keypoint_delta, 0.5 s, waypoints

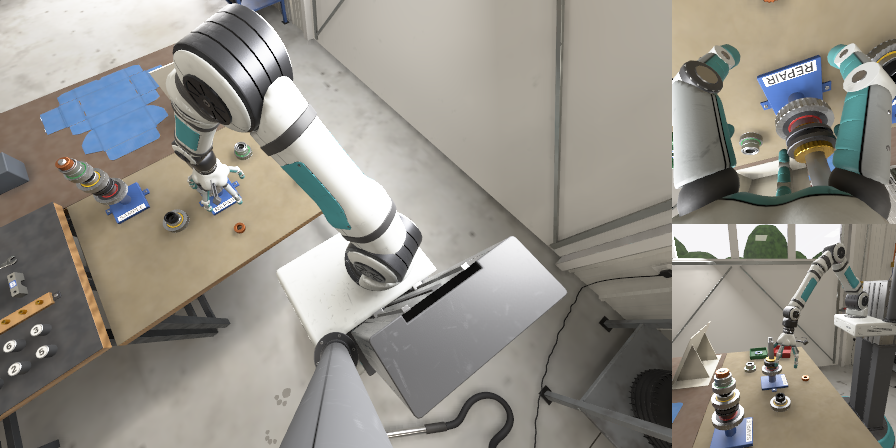R -398 730 440, -18 98 12, -81 -21 55, 148, tips 0 -82 146, 78 -25 147, 48 66 147, -48 66 147, -78 -25 147. Base. Camera 1644, 0 92 38, 100 0 0

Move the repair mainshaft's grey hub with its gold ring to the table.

R489500507497500503504501498t500501500i500500500m500500500r500500500l500500500
